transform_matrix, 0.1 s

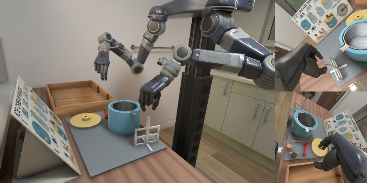R 429 -204 218, 0 0 -100, 50 87 0, 48, tips 15 15 125, 24 78 125, 6 78 126, -10 40 66, -21 39 60. L 402 203 182, 0 0 -100, -99 14 0, 16, tips 15 -25 125, 15 -68 125, 7 -44 75, -10 -41 66, -21 -39 60. Base. Camera 772 688 445, -51 -80 -31, -85 52 5
right matrix: -0.869 0.496 0.000 0.429 0.496 0.869 0.005 -0.204 0.002 0.004 -1.000 0.218; gripper: 0.048; thumb: 0.015 0.015 0.125; index: 0.024 0.078 0.125; middle: 0.006 0.078 0.126; ring: -0.010 0.040 0.066; little: -0.021 0.039 0.060
left matrix: -0.139 -0.990 0.001 0.402 -0.990 0.139 -0.003 0.203 0.003 -0.002 -1.000 0.182; gripper: 0.016; thumb: 0.015 -0.025 0.125; index: 0.015 -0.068 0.125; middle: 0.007 -0.044 0.075; ring: -0.010 -0.041 0.066; little: -0.021 -0.039 0.060
base: 0.000 0.000 0.000

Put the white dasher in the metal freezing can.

right matrix: -0.869 0.496 0.000 0.429 0.496 0.868 0.005 -0.204 0.002 0.005 -1.000 0.218
left matrix: -0.139 -0.990 0.002 0.402 -0.990 0.139 -0.003 0.203 0.003 -0.002 -1.000 0.180; index: 0.015 -0.068 0.126
